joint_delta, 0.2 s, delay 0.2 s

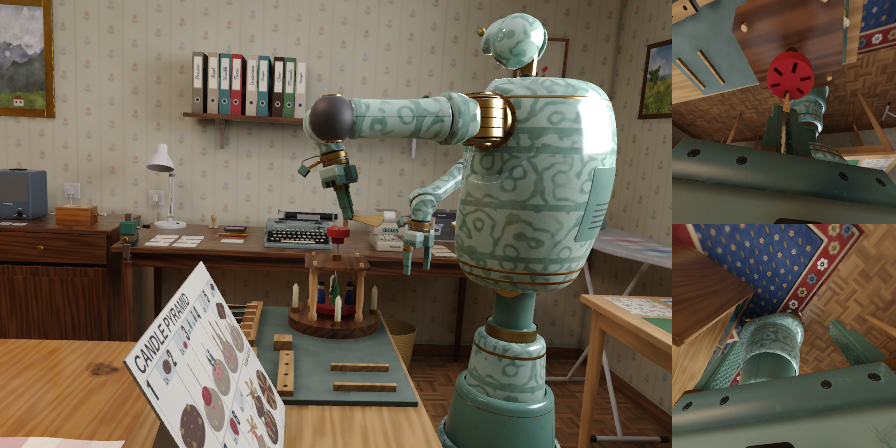R joints 75 36 -114 100 -132 71 -126, 370 -173 85, 0 1 -100, 0 -100 -1, 110. L joints 87 59 -92 113 141 -114 105, 328 261 298, -32 -7 -94, 22 -98 0, 7. Torso joints 454. Base. Camera -486 1351 483, 61 -78 -15, -78 -62 5

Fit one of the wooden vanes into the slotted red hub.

R500500500500500500500500 L487499500497485509491493 B500500500
